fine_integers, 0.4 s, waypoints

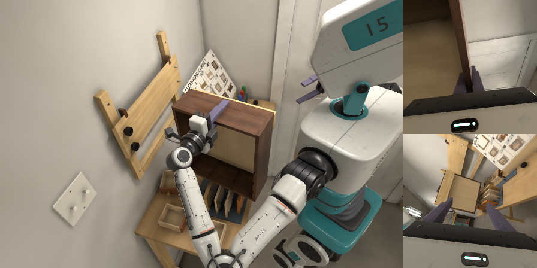R 347 -257 298, 25 96 -10, 14 -14 -98, 104. L 375 205 495, 26 -96 -1, 1 0 100, 12. Base. Camera -110 665 1040, 58 -41 -70, -67 -74 -11
34711,-25681,29794,-16819,738,-3176,10404,37525,20452,49467,15664,2128,2042,1194,0,0,0

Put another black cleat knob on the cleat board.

34613,-25743,29826,-16816,749,-3204,10404,37377,20350,49849,15545,2083,2035,0,0,1,2258
